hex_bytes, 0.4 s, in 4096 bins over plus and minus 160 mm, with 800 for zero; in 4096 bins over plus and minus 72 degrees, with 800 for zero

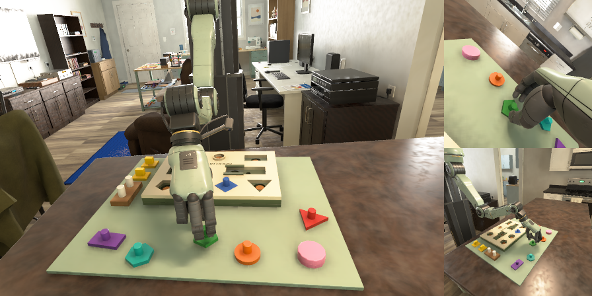R -63 370 447, 0 100 0, 9 0 -100, 33, tips 19 30 148, 31 82 150, 9 82 150, -13 49 80. Base. Camera 426, -3 41 91, 100 7 0

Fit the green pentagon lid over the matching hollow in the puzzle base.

8038088B3800800800D1F8028248007FE7C08008007D9800800800800800800800
